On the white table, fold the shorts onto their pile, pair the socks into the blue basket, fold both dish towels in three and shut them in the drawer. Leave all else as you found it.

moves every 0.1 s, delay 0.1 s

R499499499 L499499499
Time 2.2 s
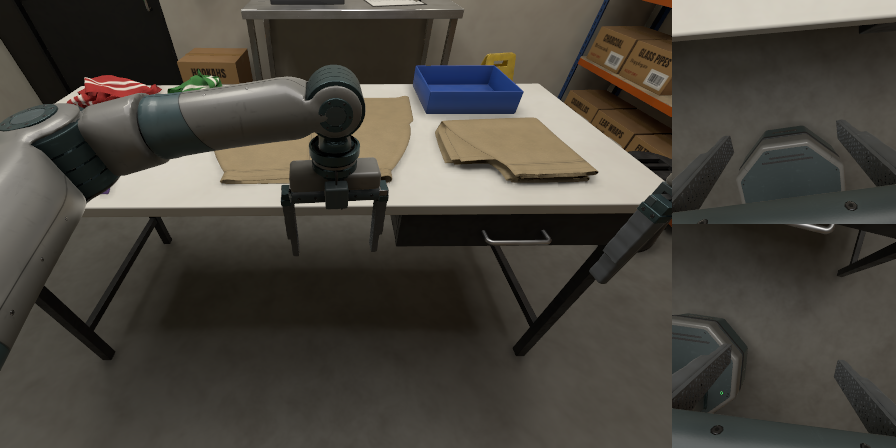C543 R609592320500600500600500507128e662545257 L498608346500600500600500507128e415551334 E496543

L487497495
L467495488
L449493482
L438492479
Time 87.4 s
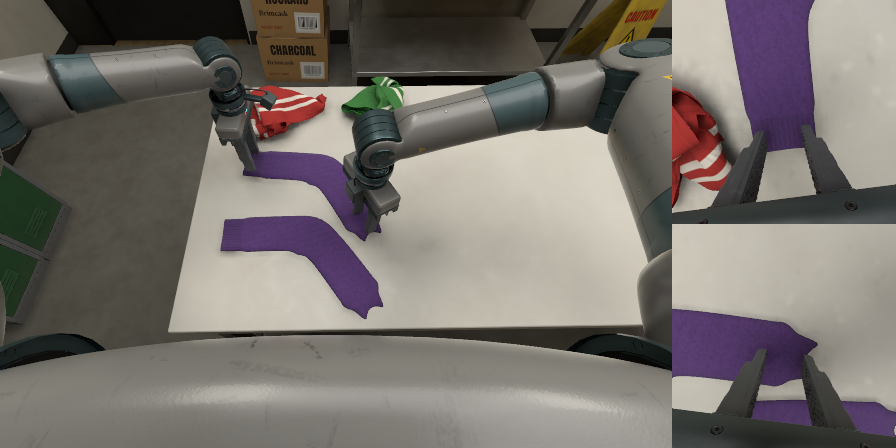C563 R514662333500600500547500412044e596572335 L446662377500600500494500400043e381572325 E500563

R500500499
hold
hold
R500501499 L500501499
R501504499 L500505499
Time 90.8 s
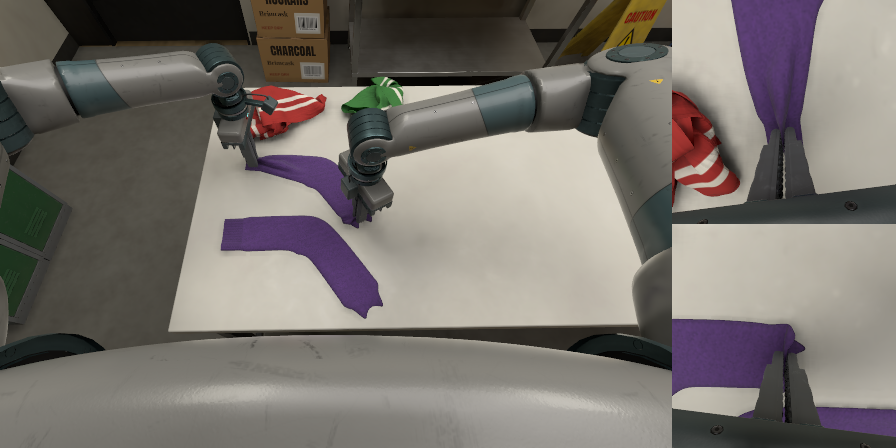C563 R512664338500600500547500412004e594574336 L446664377500600500494500400004e382574326 E500563

R502463494 L502463492
R504459491500499499500 L502457489500499501500
R505458490500498499500 L503456487499497500500
R506458489500496499500 L504458485499496500500
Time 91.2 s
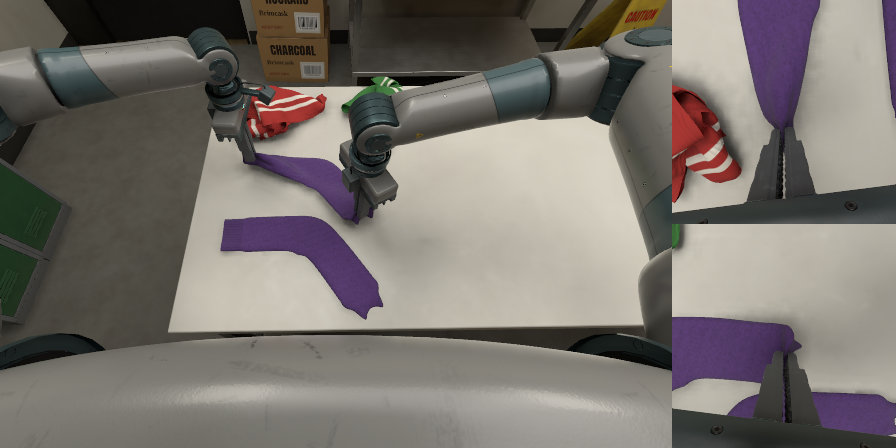C563 R513654336500600500548500412004e595568336 L446655375500600501494501400004e379569325 E500563

R506459488499495500500 L504459484499495500500
R506459487499494500500 L504459482500495500500e495479500
R507461486500495500500 L504460480500495500500
R509467483500496500500 L505466477500495500500
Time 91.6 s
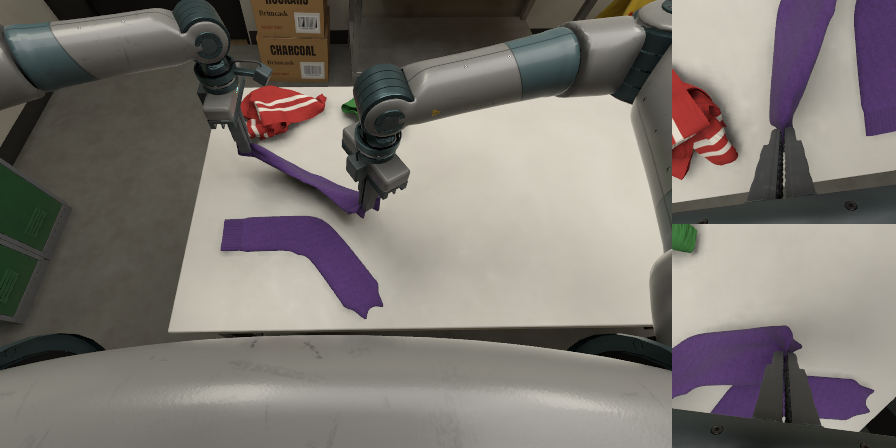C563 R514641333500600500552500415004e598560337 L447641370500600500499500400004e376563324 E500563

R510475479500497500500e508481498 L506474472499496500500
R512485475e508488497 L508485467
R513493473 L508493463
R513499475 L508499465
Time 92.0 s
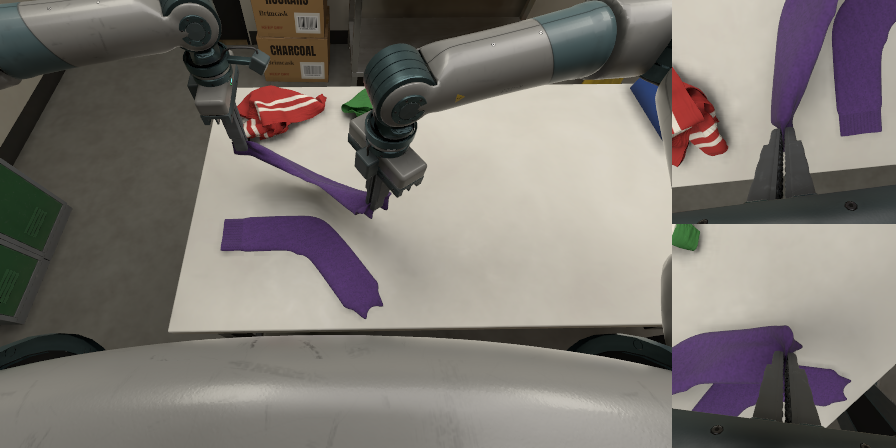C563 R517632327500600501555501417004e601553336 L449632362500600500504500400004e373558323 E500563

R511501480 L506501472
R507501487 L504501482
hold
R501500497
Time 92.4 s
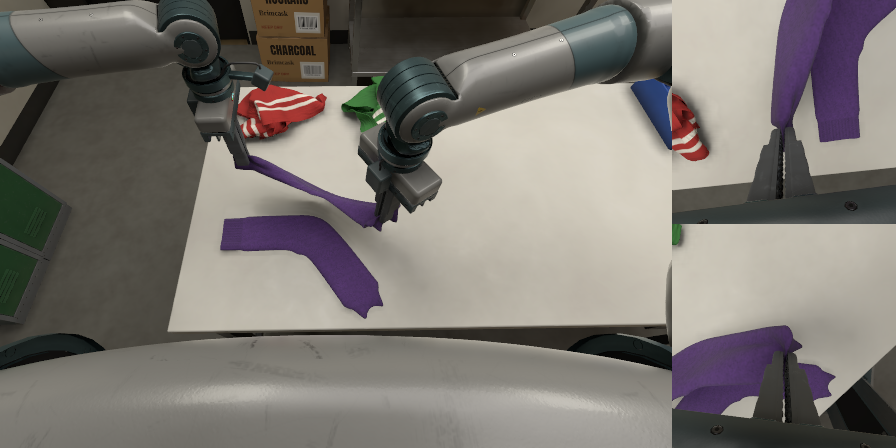C563 R521631320500600500555500417004e603553335 L451632353500600500504500400004e372558322 E500563

hold
hold
R500499498500499500500
hold
R500500498 L500499498
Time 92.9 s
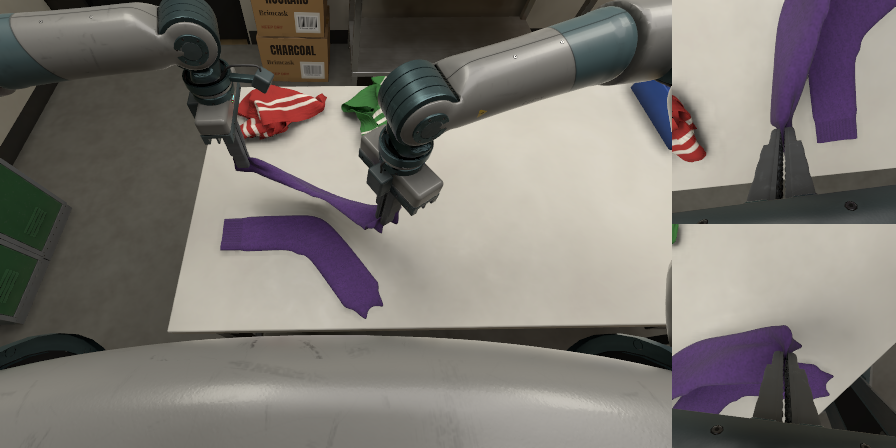C563 R521631320500600500556500417004e603553335 L451632352500600500504500400004e372558322 E500563

R498502494 L498501494
R496504489 L496503489
R493507481 L493507482
R491510476 L490509477
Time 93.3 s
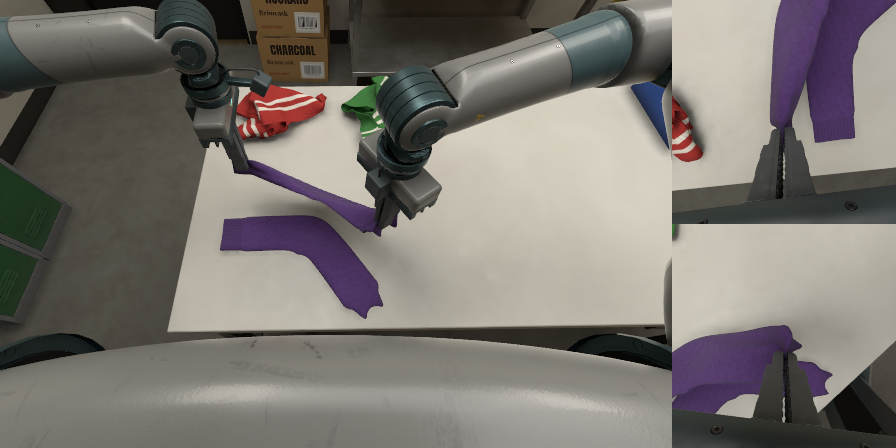C563 R520632318500600500556500417004e602554335 L450632350500600500504500400004e371559321 E500563

R489512472 L488511473e486503487
R489513472 L488512472
R489515473 L489515473
R490518474 L489517475
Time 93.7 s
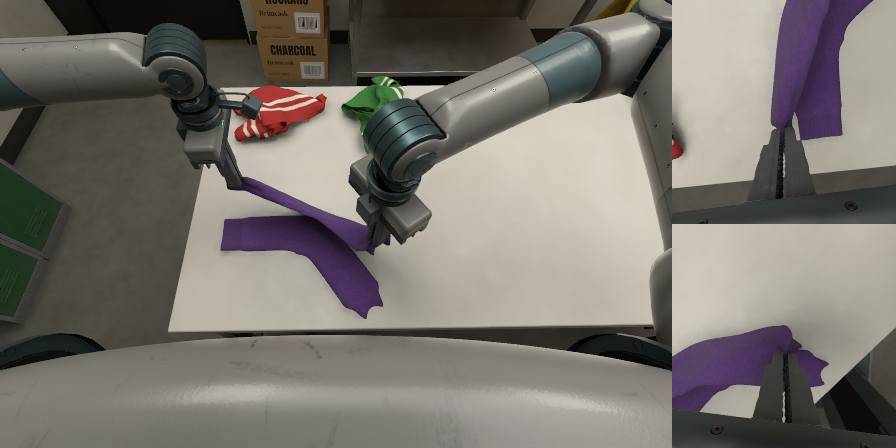C563 R517636309500600500556500417004e596559338 L447637342500600500504500400004e367560317 E500563

R490521476 L490520476
R491522477 L491522478
R492524479 L492524479
R493526481 L492525481
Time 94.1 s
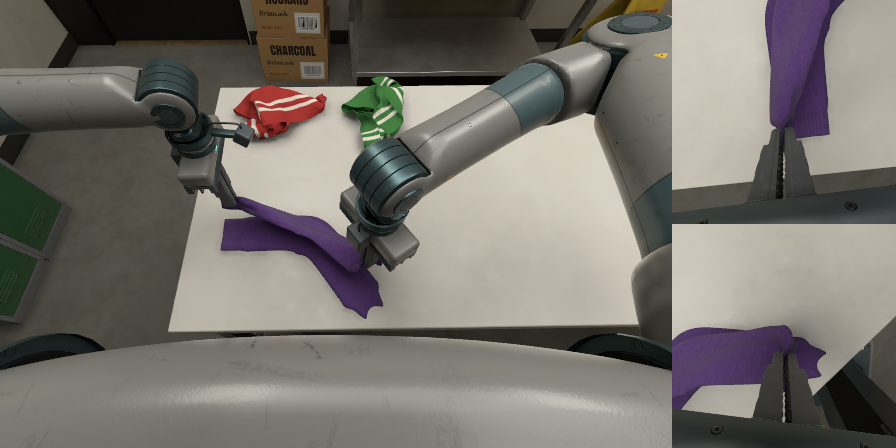C563 R514642303500600500556500417004e589567339 L443643335500600500504500400004e363564312 E500563

R493528483e486526497 L493527483
R494529484e488525496 L494528485
R495529486 L495529487
R496529488 L496529489
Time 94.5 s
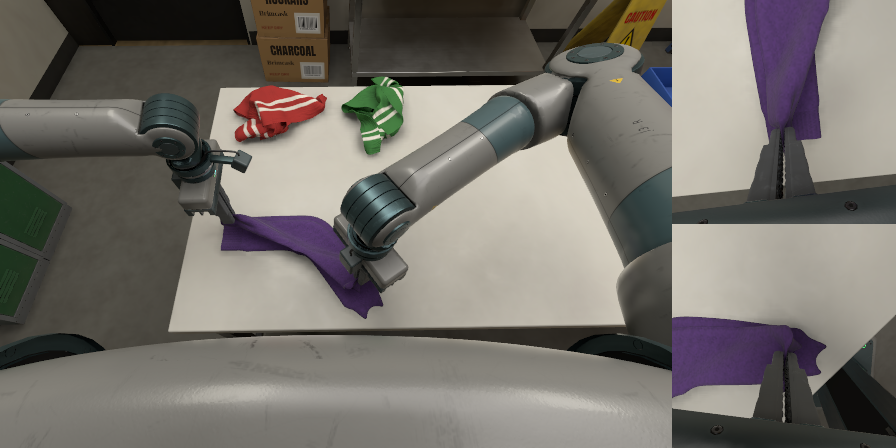C563 R511653297500600500556500417004e584576338 L441653330500600500504500400004e360569309 E500563

R498525491 L497525491
R499519493 L498519493
R500511496 L499511496
R500505497
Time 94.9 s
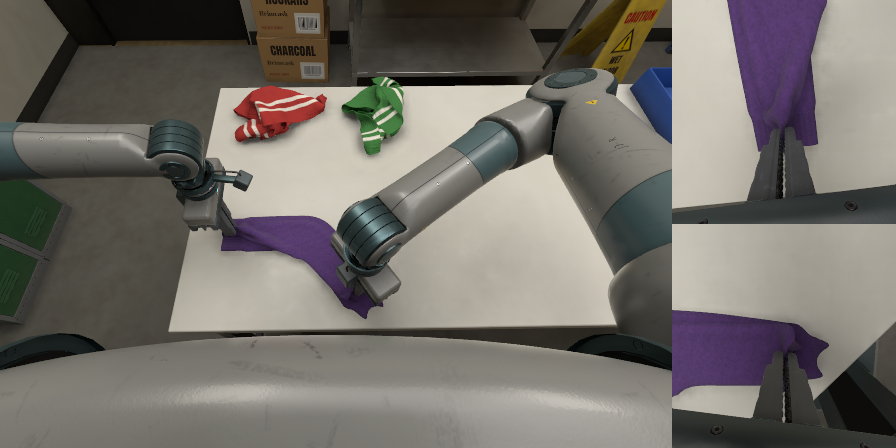C563 R510661294500600500556500417004e582583336 L439661327500600500504500400004e360574306 E500563

R500502499
hold
hold
hold
R501499499
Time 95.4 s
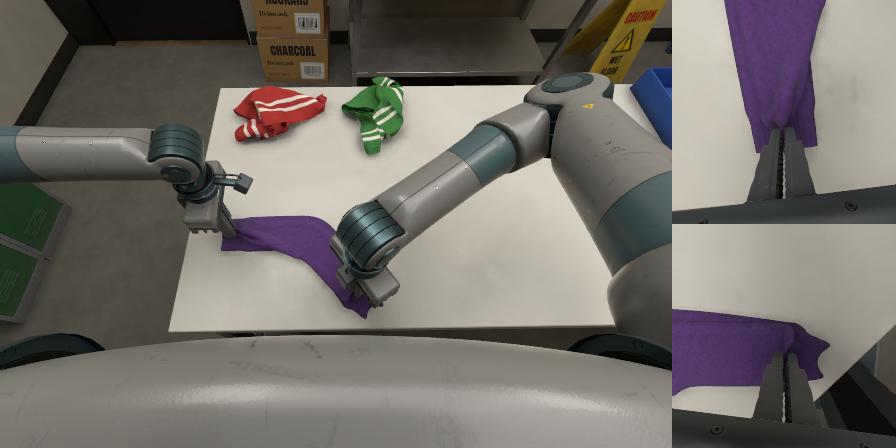C563 R510662294500600500556500417004e582585336 L439662327500600500504500400004e360574306 E500563

hold
R502499499
L502499499
hold
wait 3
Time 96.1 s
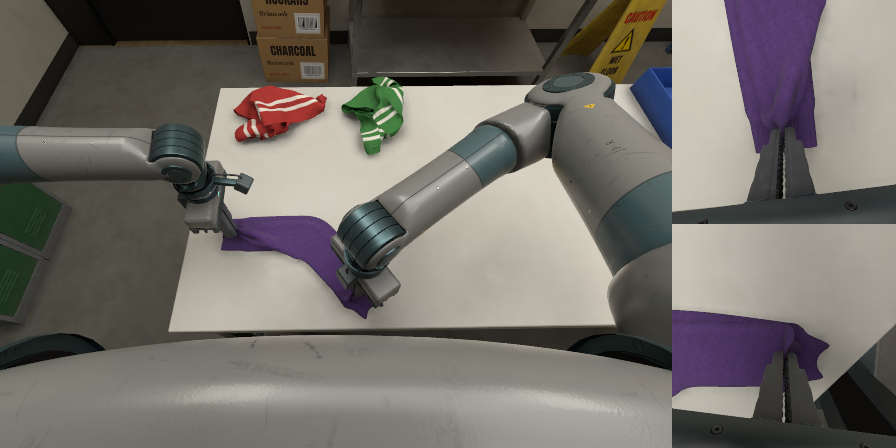C563 R510662294500600500556500417004e582585336 L440662327500600500504500400004e360575306 E500563

R501502499 L501502499
R501505499500500500510 L501504499500500500510
R502505497 L500504499
R504503495500500500516 L500503499500500501518
R505500493
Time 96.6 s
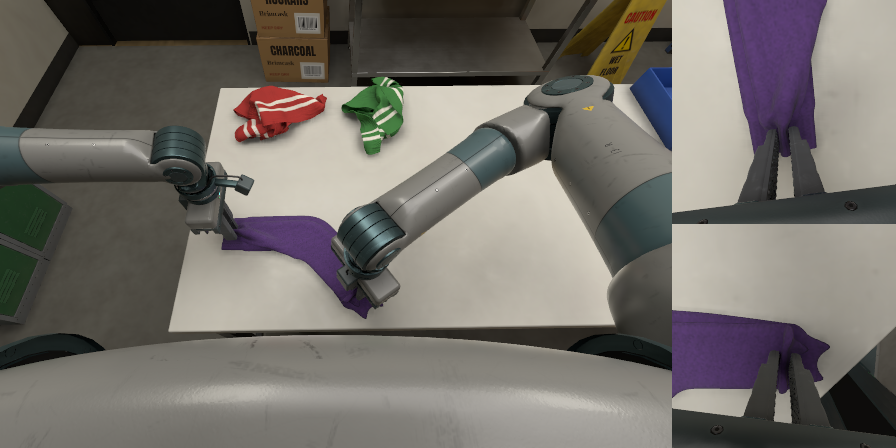C563 R510663294500600500556500417025e582585336 L440663327500600500504500400025e360575306 E500563

R505499493500500500511 L501500499500500500511
R505499492
R505500493
R504500494
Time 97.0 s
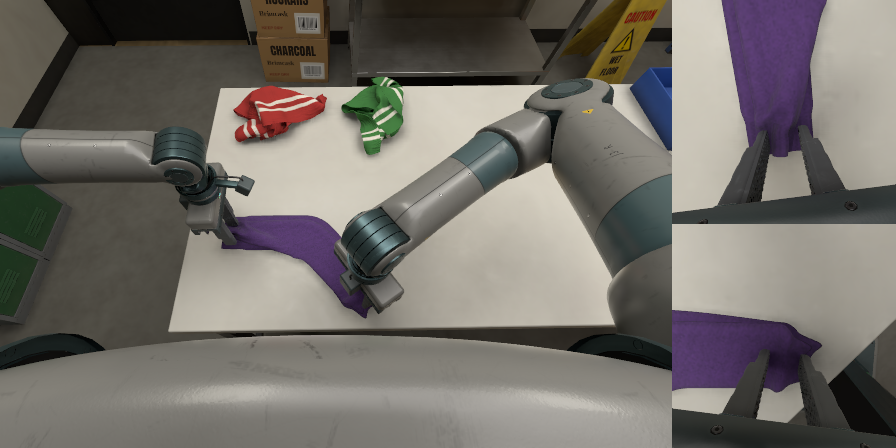C563 R511663292500600500556500417036e583586335 L440663327500600500504500400036e360575306 E500563

R503498497500500500504 L501497499500500500504
R502487498 L501487499
R501477499 L501477499
R500478499 L501478499
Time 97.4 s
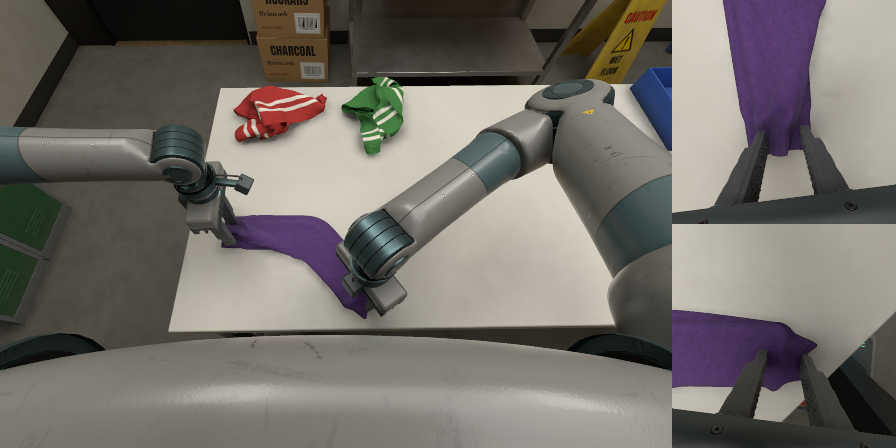C563 R512661291500600500556500417040e583587335 L440662327500600499504499400040e360575306 E500563

hold
L501494499
hold
hold
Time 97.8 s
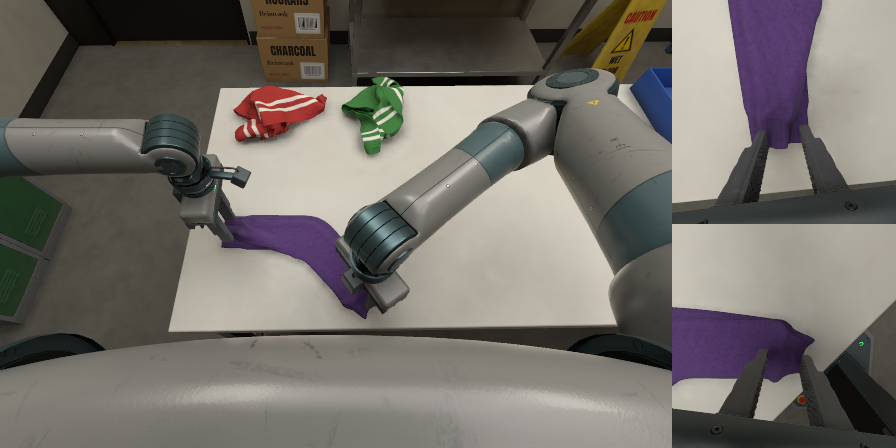C563 R512657291500600500556500417040e582583336 L440657327500600500504499400040e359572306 E500563

hold
R498495506500498500503 L494491497501498501503
R494489513500495500507e498480507 L485482495501497501507
R488482524500492500500 L475470493501495500500
R483479531500490500504 L467462491500493500503
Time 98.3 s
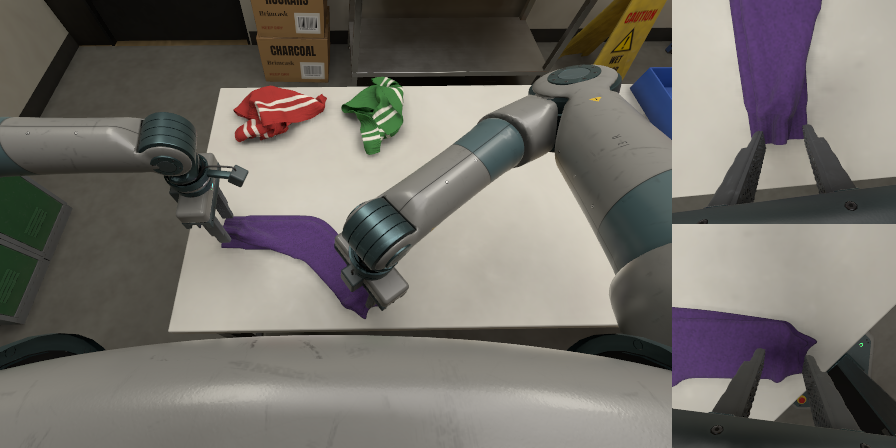C563 R511656292500600500558500418047e582581337 L438655326500600500506500400047e358571305 E500563

R477479536500488500500 L463458489500491500500
R473483538500486501500 L461456489500490500500
R468489540501484501500 L462457488500488500500
R465496541501482501504 L462458489500487500500
